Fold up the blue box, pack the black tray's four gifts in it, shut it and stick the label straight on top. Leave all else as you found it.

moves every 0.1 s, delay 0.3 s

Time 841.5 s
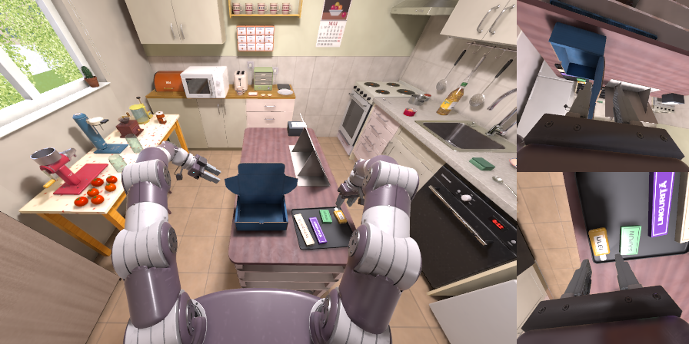C544 R604669369500600501401500489044e578573315 L459641388573568506492500600040e434577323

R469495498499508500500
R471495499499507500500
R477497499499505501500
R487502498500503501500
R496506498
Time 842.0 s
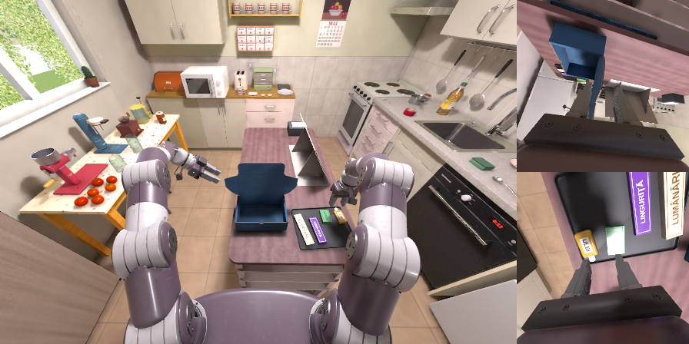C544 R594668369501600500400501498044e572570315 L459641388573568506492500600040e434577323

R500504499
hold
hold
R508498499500498500500
R517497499500496500500
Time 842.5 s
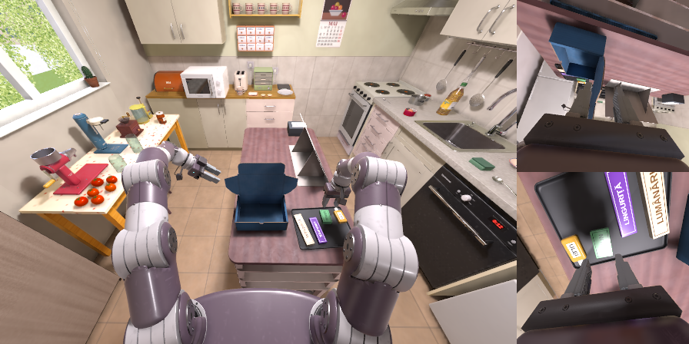C544 R588669369500600500400500503044e569570315 L459641388573568506492500600040e434577323

R526496500501494500500
R531496500501492499500
R529496499501493499500
R523497499501495499500
R512501499
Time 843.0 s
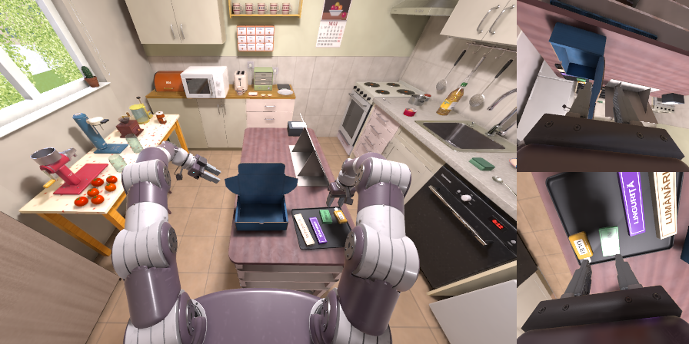C544 R594668369500600500400500497044e573571315 L459641388573568506492500600040e434577323

R503505499500499500500
R500504499
hold
hold
hold
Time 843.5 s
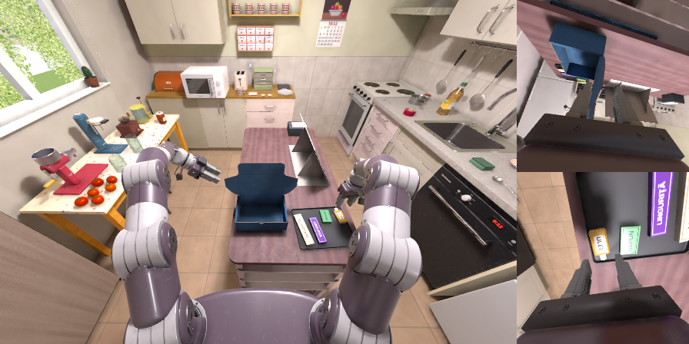C544 R604668369500600501401500489044e577573315 L459641388573568506492500600040e434577323

R491498499500502500500
R482497499500504500500
R474495499499506500500
R469495499499507500500
R471495499499507501500
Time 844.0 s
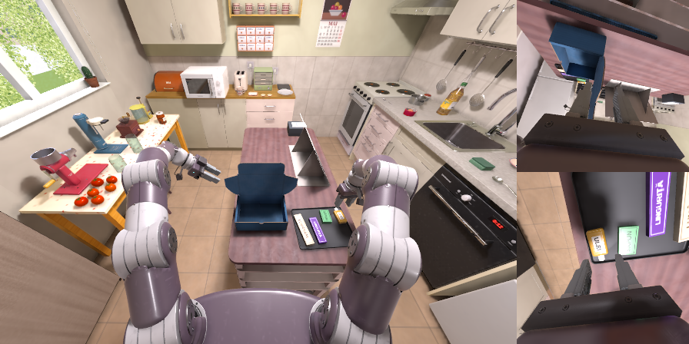C544 R602669369500600501400500491044e577573315 L459641388573568506492500600040e434577323

R477497498499506501500
R487502498
R496506499
hold
hold
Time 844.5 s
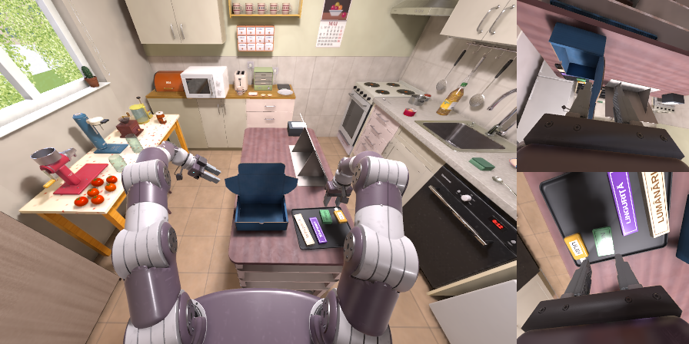C544 R588667369500600500400500503044e570569315 L459641388573568506492500600040e434577323

R500499499
hold
R501499499
R508498499501498500500
R517498499501496500500
R526497499501494500500
R531496499501493499500
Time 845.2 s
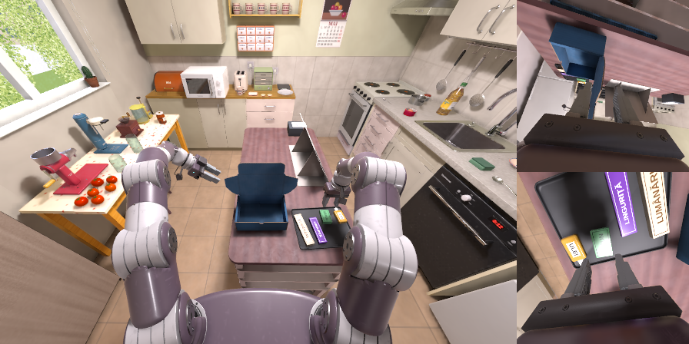C544 R588669369500600499400500503044e569570316 L459641388573568506492500600040e434577323

R529495498501493499500
R522497498501494499500
R512501499
R504505499
R500504499
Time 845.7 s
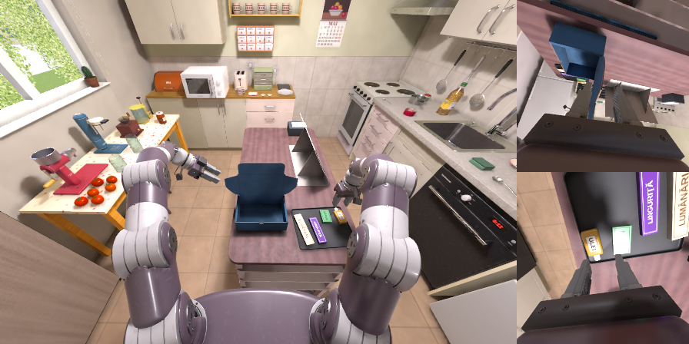C544 R601667369500600501400500492044e576572315 L459641388573568506492500600040e434577323

R499501499500500500500
hold
hold
R492498499500502500500
R483497499500504500500
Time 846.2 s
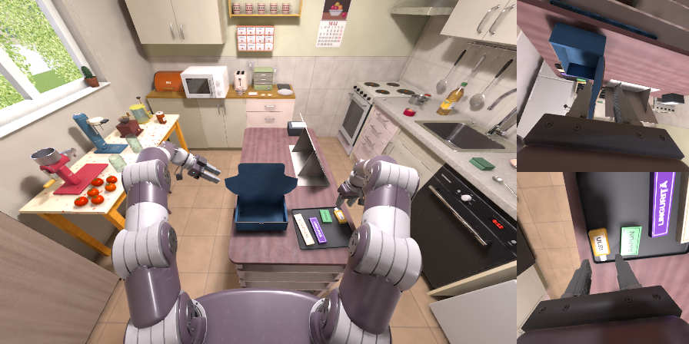C544 R604669369501600501401501489044e578573315 L459641388573568506492500600040e434577323

R473496499499506500500
R468495499499508501500
R470495499499507501500
R476497499499505501500
R487501499
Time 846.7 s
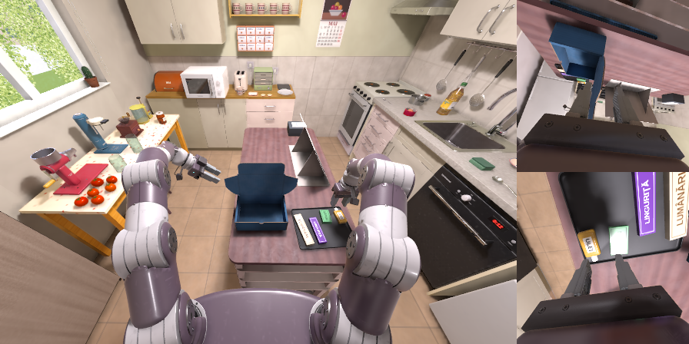C544 R596668369501600501400501496044e574571315 L459641388573568506492500600040e434577323

R496505499500501500500
R500505499
hold
hold
hold
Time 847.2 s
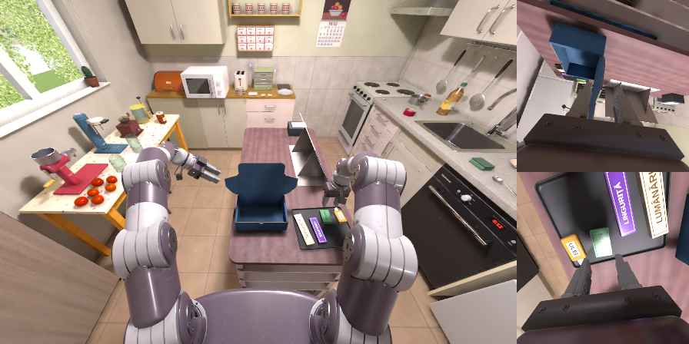C544 R588669369500600500400500503044e569570316 L459641388573568506492500600040e434577323

R508498499500498500500
R517497499500496500500
R526496498500494500500
R531495498500492500500
R530495498500493500500
R523497498500495500500
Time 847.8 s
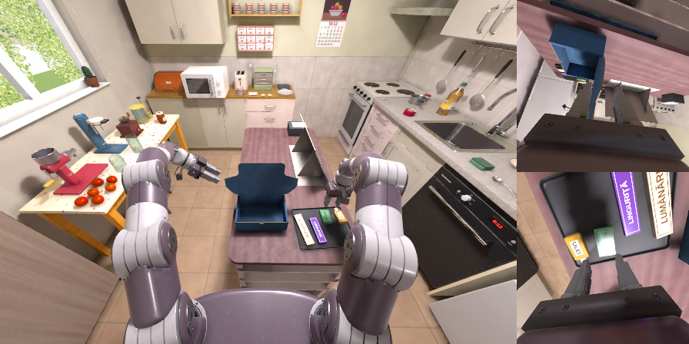C544 R591668369500600500400500500044e571571316 L459641388573568506492500600040e435577323

R512502498500497500500
R503505499
R500504499
hold
hold
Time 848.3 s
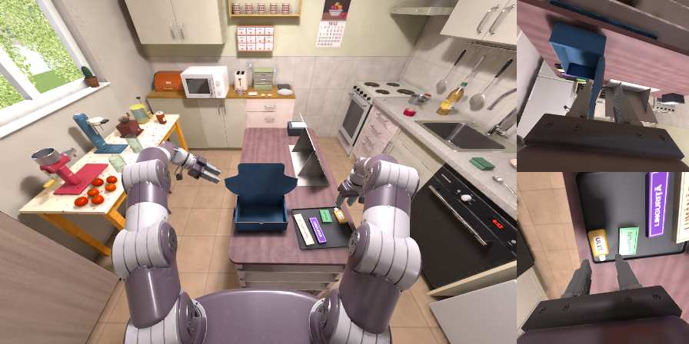C544 R604668368499600499401499489044e577573316 L459641388573568506492500600040e434577323

R492498499501502500500
R482497499501504500500
R473496499500506500500
R469495499499508500500
R471495500500507500500
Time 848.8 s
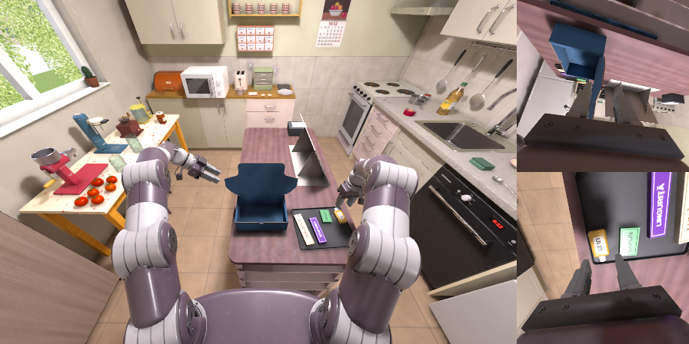C544 R603669368500600500400500490044e577573316 L459641388573568506492500600040e434577323

R477497499500505500500
R488501499500503500500
R497505499
R500504499
hold
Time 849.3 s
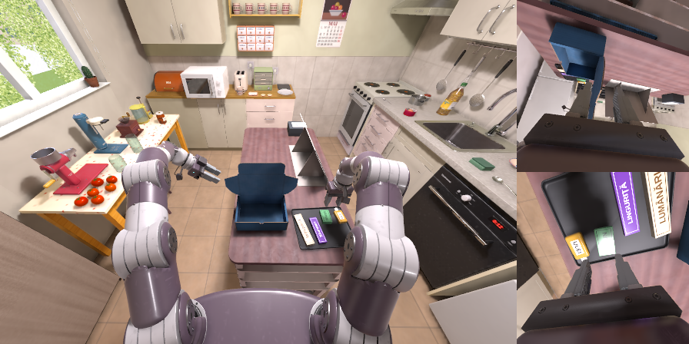C544 R589667369500600500400500502044e570569315 L459641388573568506492500600040e435577323

hold
R500499499
R501499499
R508499499500498500500
R517498499500496500500
R526496499500494500500
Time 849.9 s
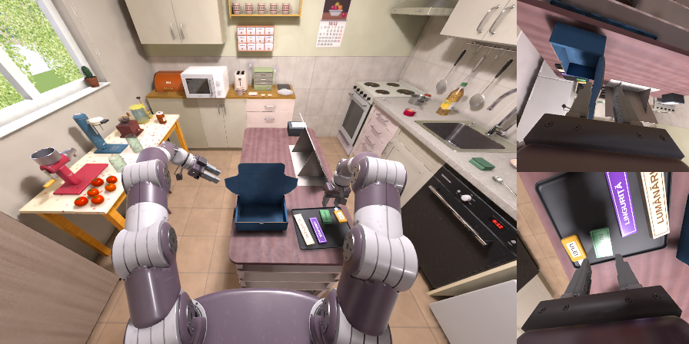C544 R588669369500600500400500503044e569570316 L459641388573568506492500600040e434577323

R531495499500493500500
R529496499500493500500
R522497499500494500500
R512502499
R503505499
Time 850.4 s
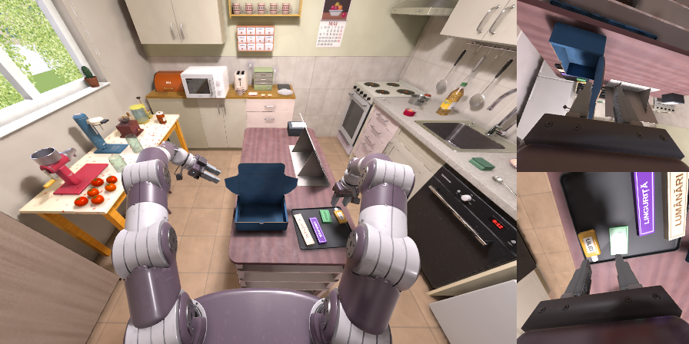C544 R600667369500600499400500493044e574572316 L459641388573568506492500600040e434577323

R500504499
hold
hold
R491498499501502500500
R482497499501504500500
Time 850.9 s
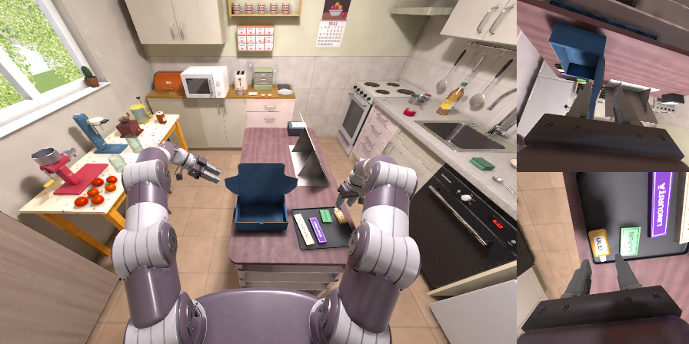C544 R604669369500600499401500489044e578574316 L459641388573568506492500600040e434577323

R473496498500506500500
R469495498500508500500
R471495499500507500500
R477497499500505500500
R488502499
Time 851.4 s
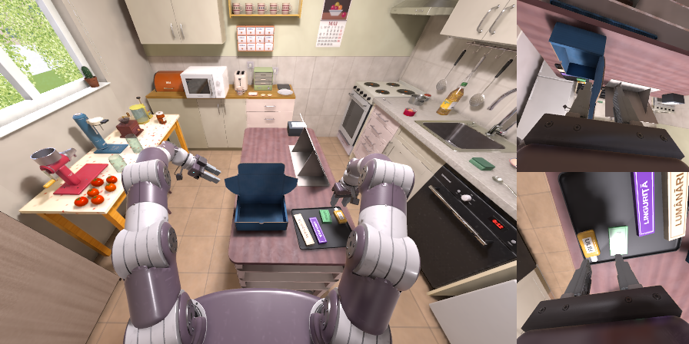C544 R596668369500600500400500496044e574572316 L459641388573568506492500600040e434577323

R496505499500501501500
R500504499
hold
hold
hold
